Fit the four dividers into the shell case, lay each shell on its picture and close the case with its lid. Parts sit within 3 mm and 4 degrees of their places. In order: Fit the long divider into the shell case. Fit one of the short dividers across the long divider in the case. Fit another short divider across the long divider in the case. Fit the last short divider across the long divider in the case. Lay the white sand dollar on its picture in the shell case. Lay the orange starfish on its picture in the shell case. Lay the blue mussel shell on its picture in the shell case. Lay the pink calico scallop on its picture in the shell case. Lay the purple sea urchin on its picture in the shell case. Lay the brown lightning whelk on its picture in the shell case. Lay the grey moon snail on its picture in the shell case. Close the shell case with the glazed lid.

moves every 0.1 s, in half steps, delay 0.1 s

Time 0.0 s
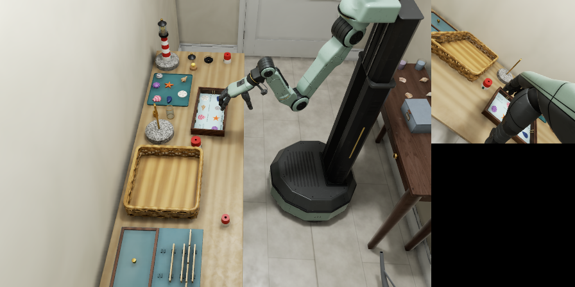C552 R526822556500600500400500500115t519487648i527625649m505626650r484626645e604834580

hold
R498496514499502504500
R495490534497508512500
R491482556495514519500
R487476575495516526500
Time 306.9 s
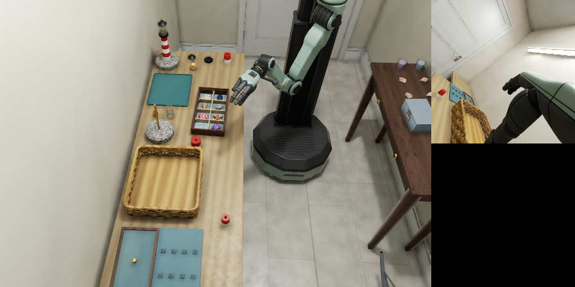C552 R535805530448564443478426436115t520487647i530625649m508626650r487548579e610856620

B562504555
B561504552
B559503550
B555503547
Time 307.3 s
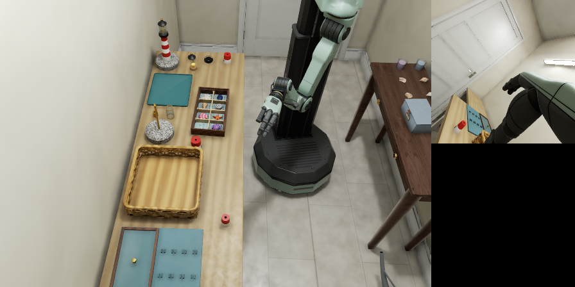C552 R563805487459564436490426433115t520487647i530625649m508626650r487548579e621856588

R500498502 B552503546
B548503541
B543502535
B536502530
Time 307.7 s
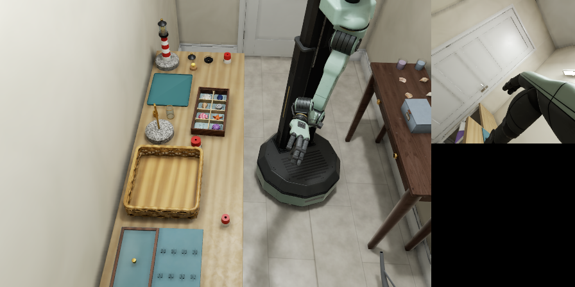C552 R587805459467564431498426432115t520487647i530625649m508626650r487548579e633856564

B530501526
R498498506 B523501519
B516501513
R496500502 B508501508
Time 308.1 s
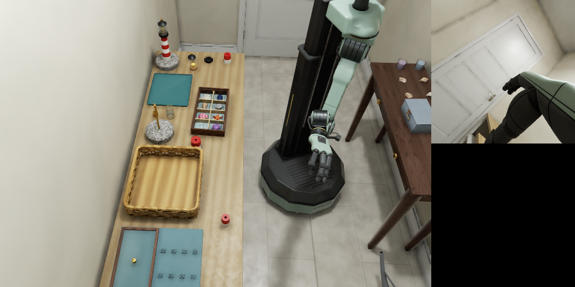C552 R603805443472564429503426432115t520487647i530625649m508626650r487548579e641856553

B503501501
R498498504 B504501496
B510501490
B517501483
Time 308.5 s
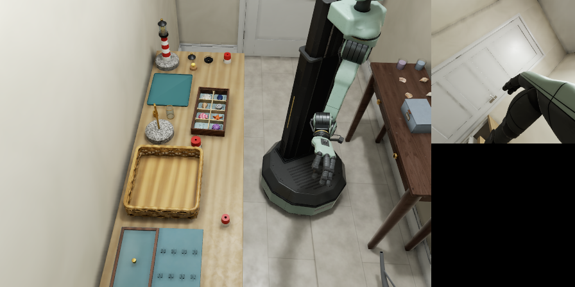C552 R603805442471564429502426433115t520487647i530625649m508626650r487548579e641856551

B522500474
R498502498 B527500466
B532499461
B537499455
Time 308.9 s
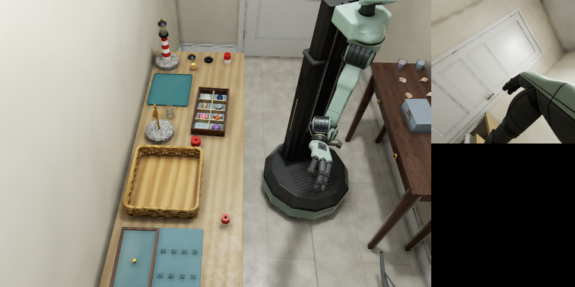C552 R593805435466564431497426433115t520487647i530625649m508626650r487548579e640856541

B541498450
B545498445
R498502498 B549497442
B553497438
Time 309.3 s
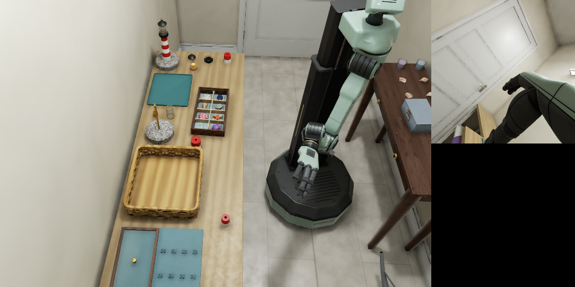C552 R577805428457564436488426434115t520487647i530625649m508626650r487548579e636856525

R498502500 B556496436
B558496434
B560495433
B562495432
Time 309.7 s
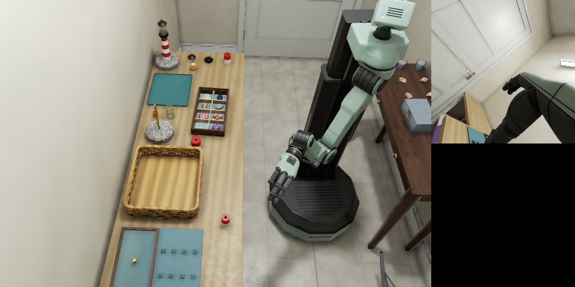C552 R547805423444564447474426438115t520487647i530625649m508626650r487548579e628856506

B563495432
B564495432
B564495432
B563495434
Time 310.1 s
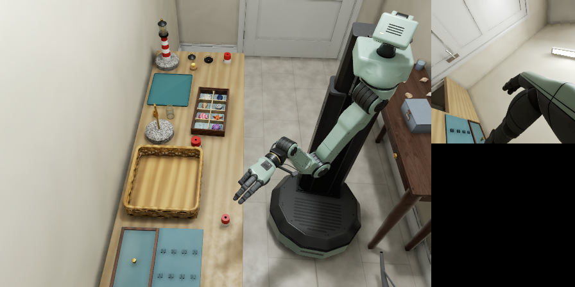C552 R518805423434564460461426445115t520487647i530625649m508626650r487548579e614856487

B562495435
B561495437
B559496440
B556496443
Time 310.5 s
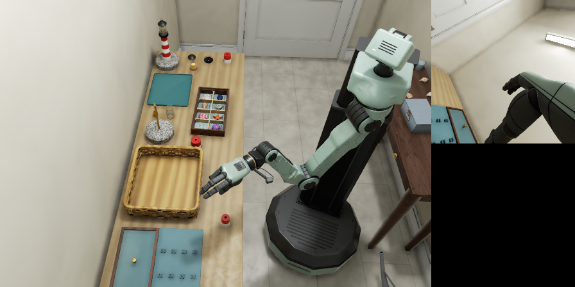C552 R490805428428564475451426454115t520487647i530625649m508626650r487548579e598856472

R500500500 B554496444
B551496448
B547497453
B543497457
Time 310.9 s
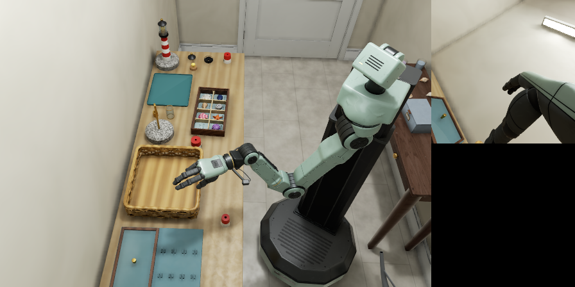C552 R471805436425564486444426462115t520487647i530625649m508626650r487548579e582856462

B538497460
B534498466
R502500501 B529498474
B524498479
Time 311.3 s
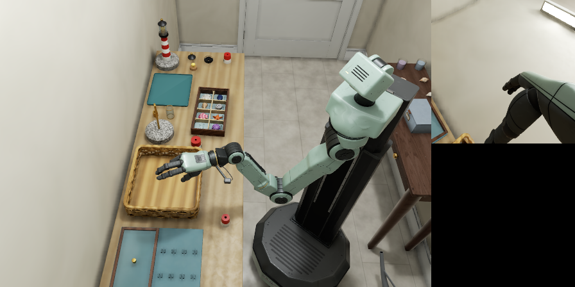C552 R456805445423564496440426469115t520487647i530625649m508626650r487548579e570856457

B518499485
R503498499 B513499491
B507499494
hold
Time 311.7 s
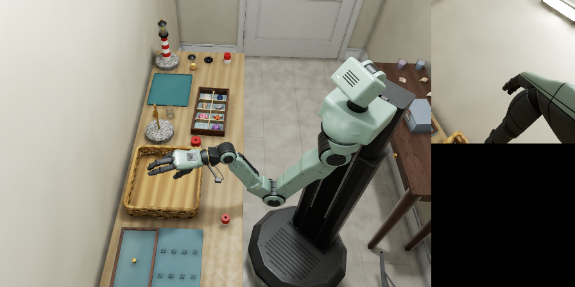C552 R450805448423564499438426472115t520487647i530625649m508626650r487548579e566856454

hold
hold
hold
hold
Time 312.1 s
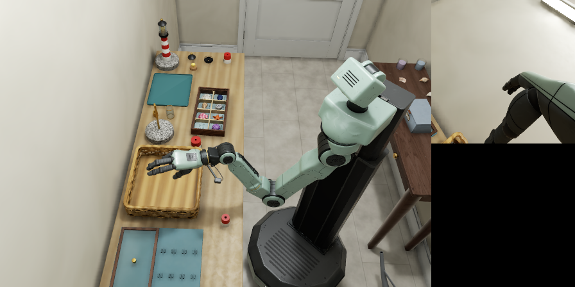C552 R450805448423564499439426472115t520487647i530625649m508626650r487548579e566856454

hold
hold
hold
hold
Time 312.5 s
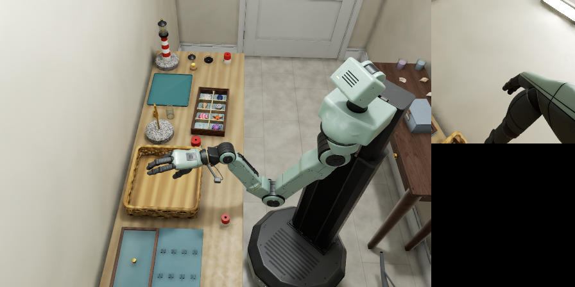C552 R450805448423564500438426472115t520487647i530625649m508626650r487548579e566856454

hold
hold
R493502486496502494500t500508501i500494501m500497500
R484504467490504487500t500511501i500491501m500494500
R472506449486508481500t500513501i500489501m500491500
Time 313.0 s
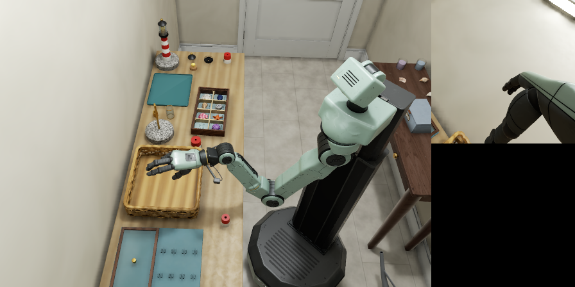C552 R447806444428569498433429478104t520496649i530617650m508621650r487548579e563855453

R464508437483510473500t499511500i500490500m500490500
R462514432482512471500t499511500i500490500m500489500
R463520430484512471500t500510500i500489500m500489500
R463528430486514472500t500511500i500489500m500489500
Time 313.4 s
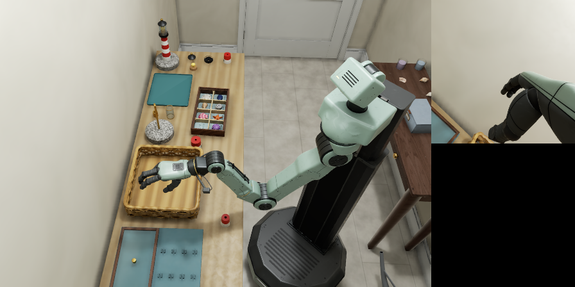C552 R440810430442581494419442491080t519508649i530605650m508609650r487548579e551848445

R461534429488516473500t500511500i500489500m500490500
R460542426490516472500t500510500i500490500m500490500
R461548423490518472500t500509500i500490500m500489500
R461554423491520475500t500509500i500489500m500489500
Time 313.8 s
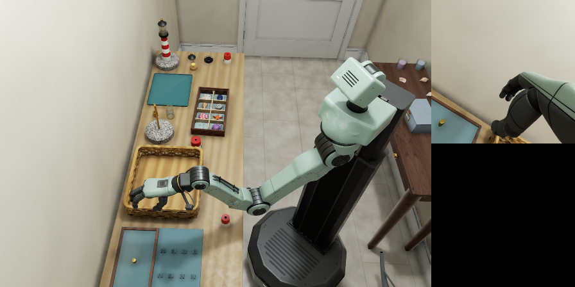C552 R431821412463593493407463509050t519522649i530590650m508594650r487548579e542840434

R460558424494520478500t500508500i500495500m500489500
R463560430496520479500t500502500i500496500m500495500
R465560435499518478500t500502500m500495500
R469556445500516478500t500503499i500496499m500498499
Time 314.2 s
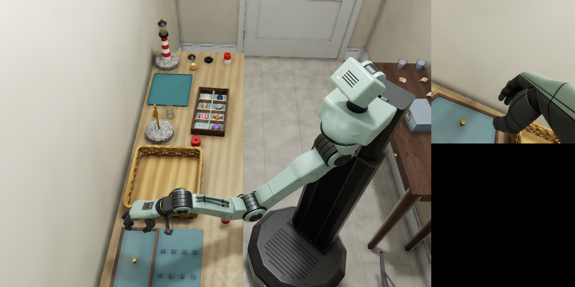C552 R424834396479598495405481524038t519527649i530584650m508585650r487548579e536830423

R472550453502514479500t500499500i500499500m500499500
R474548459504512480500t500501500i500499500m500499500
R480546465503510484500t501505499i500497499m500497499r500500499
R484546471501508487500t500501500i501500500m500499500r500500501
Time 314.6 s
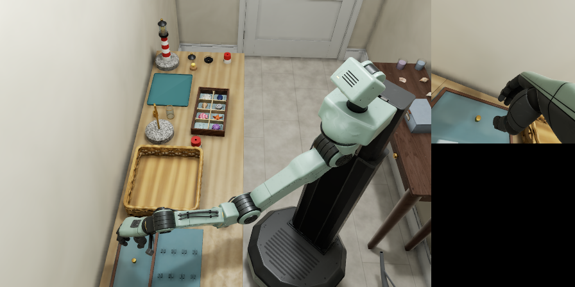C552 R420844388492600498405493532034t520529648i530582650m508583650r487548579e529818415

R484544476503508488500i500501500r500500501
R485542478502508490500
R491544485501504494500m500501500
R498542495
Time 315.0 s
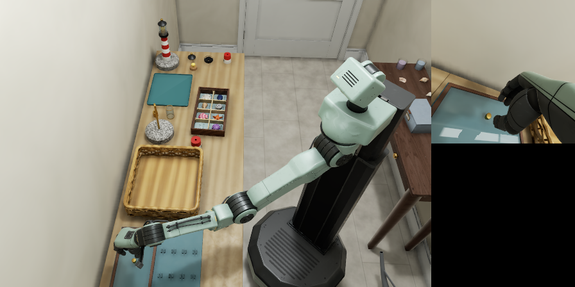C552 R417855384501600500407501537035t519529648i530583650m508583650r487548580e525808411

R501522498
R500506500
hold
hold
hold
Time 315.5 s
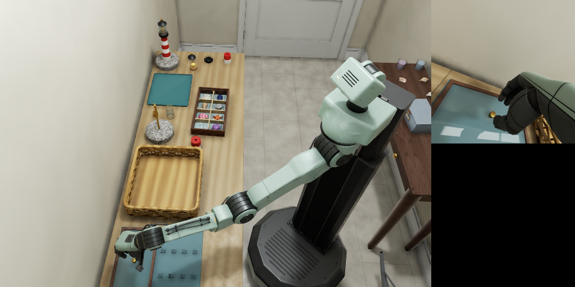C552 R417857384500600500407500537035t519529648i530583650m508584650r487548580e525809412

R499520502
R500540504
R499552506
R498550504499502502500
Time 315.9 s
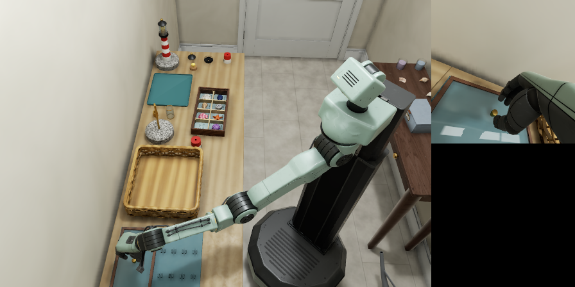C552 R417865385500600500407500537035t519529648i530583650m508584650r487548580e526810412

R499544502
R500536500
R500520500
R500506500500500500500
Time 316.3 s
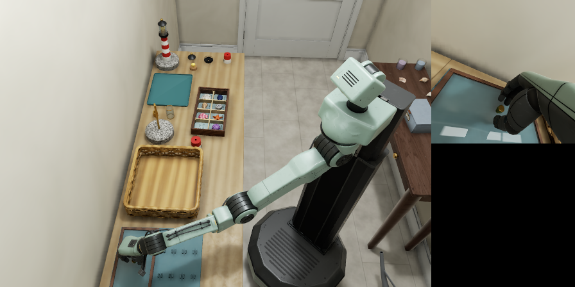C552 R417871385500600500407500537035t519529648i530583650m508584650r487548580e526811412

hold
hold
Rt500501500i500499500m500499500
Rt500504500i500496500m500495500
hold
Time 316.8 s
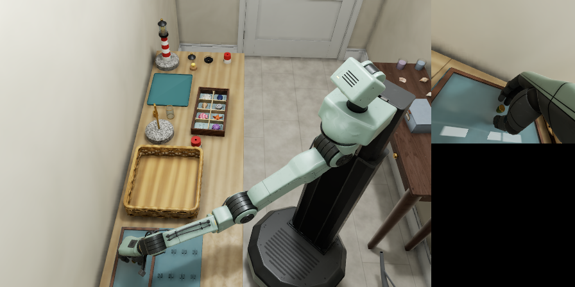C552 R417871385500600500407500537033t520530648i530582650m508582650r487548580e526811412

Rt500504500i500496500m500495500
Rt500504500i500496500m500495500
Ri500496500m500495500
Rt500503500i500496500m500495500
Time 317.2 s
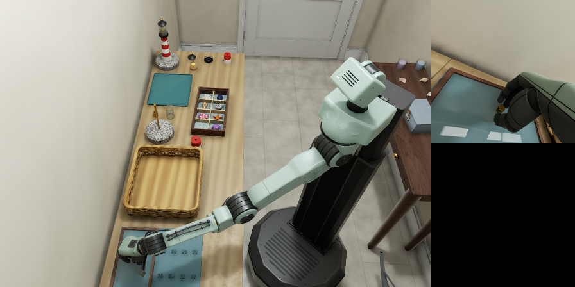C552 R417871385500600500407500537021t520535648i530576650m508575650r487548580e526811412

Rt500503500i500496500m500495500
Rt500504500i500496500m500495500
Rt500504500i500496500m500495500
Rt500504500i500496500m500495500
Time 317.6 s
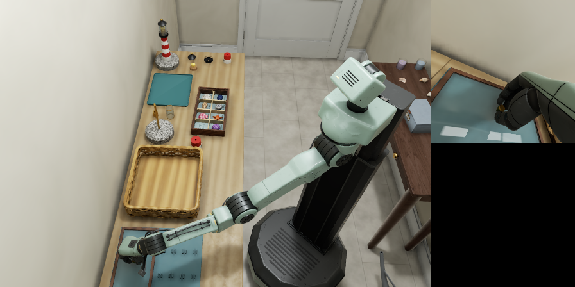C552 R417871385500600500407500537012t520539649i530571650m508569650r487548580e526811412

Rt500499500i500496500m500500499
Rm500501500
Rt500506498i500499499m500497498r500500499
Rt501512497i499498498m500494498r500500496
Rt500508498i500499499m500496499
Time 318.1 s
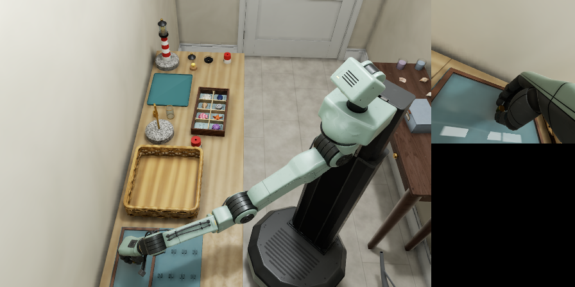C552 R417871385500600500407500537009t520540648i531569649m508568649r487548579e526811412

R500498500t500508498i500498499m499496499r500500496
R500486500t500508498i499496499m499495498r500500497
R500470500t500509498i499496499r500500497
R500452500t501509498m500494498r500500497
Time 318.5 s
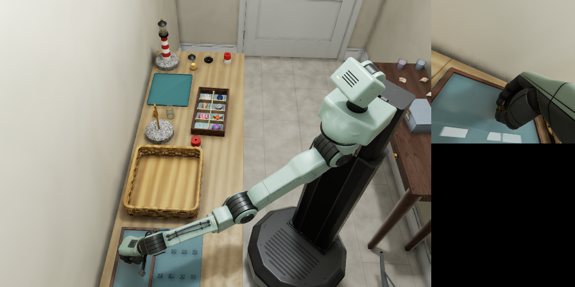C552 R417869385500600500407500537008t520541648i531570649m508568650r487548574e526811412

R500442500r500501497
R500444500t500510497i499495498m500494497r500501497
R502456501t500512496i499494498m500494497r500501497
R502476501t500513496m500493497r500501497
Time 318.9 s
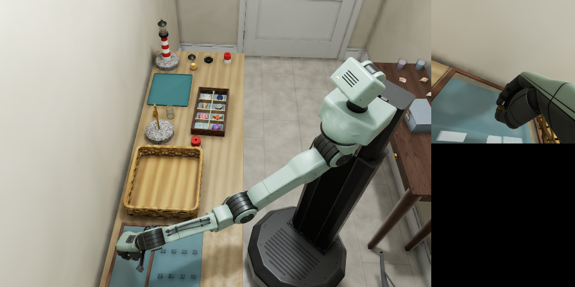C552 R417858385499600500407500537008t520541648i531569649m508567650r487549570e526810412

R500492500r500501498
Rr500502499
hold
hold
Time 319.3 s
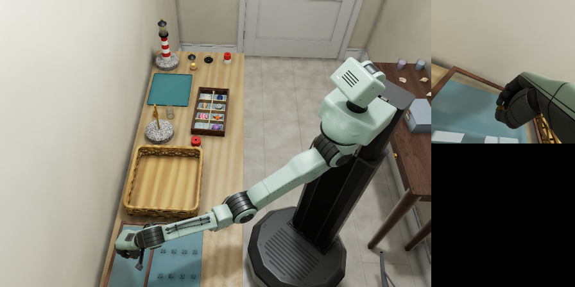C552 R417857385500600500407500537008t520542648i531569649m509568650r487551568e525810412

R500474500
R503448503
R511434526
R519436552500498500500
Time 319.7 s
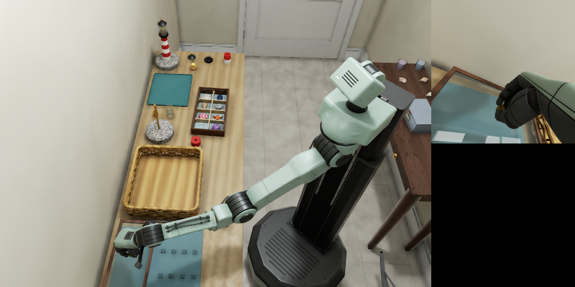C552 R418847387499600500407499537008t520542648i531569649m509568650r487552568e525810413

R527454575
R532472592503498499500
R536482598503498499500
R536482598501496498500
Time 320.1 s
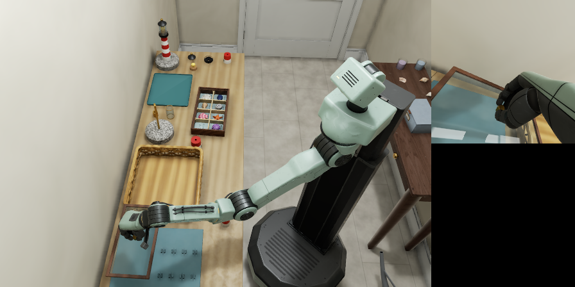C552 R425840406499600501407499536008t520542648i531569649m509568650r487552568e529821423

R537484603
R537484603
R537486603503500499500
R537488603
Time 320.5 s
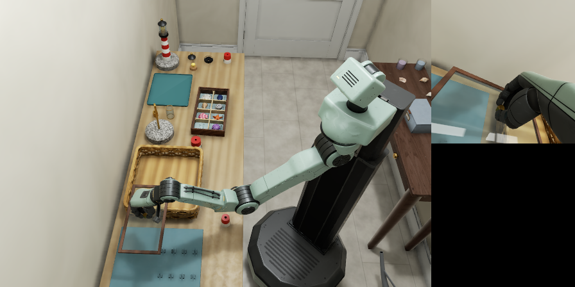C552 R433836428499600501406498534008t520542648i531569649m509567650r487552568e532829434

R537490603503500497500
R538490601t500512496m499492496r500500499
R537492603
R537494603
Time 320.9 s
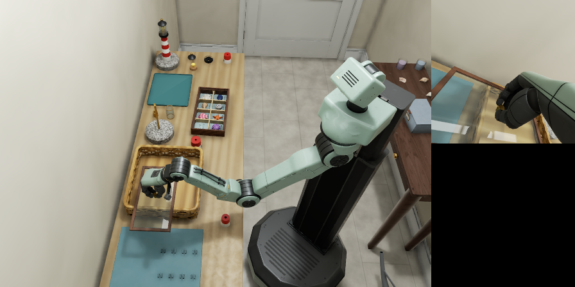C552 R440834447499600502406499534008t520542648i531569649m508567650r487552567e535834446

R538494601
R536494600501502498500
R536496600
R536496600503502499500
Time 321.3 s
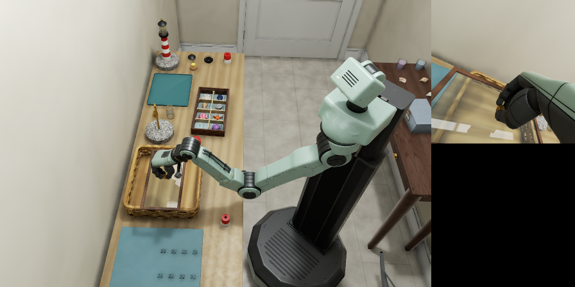C552 R448833470500600502406499535008t520542648i531569649m508567650r487552567e539837458

R538494599
R538496599501502498500
R538498601501504498500
R536498600
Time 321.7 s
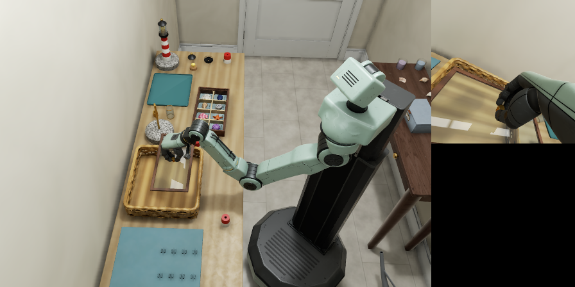C552 R456832492501600503407499536007t520542648i531569649m508567650r487552567e542838470

R536498600503502497500
R536498600503504497500
R536498598
R538500601
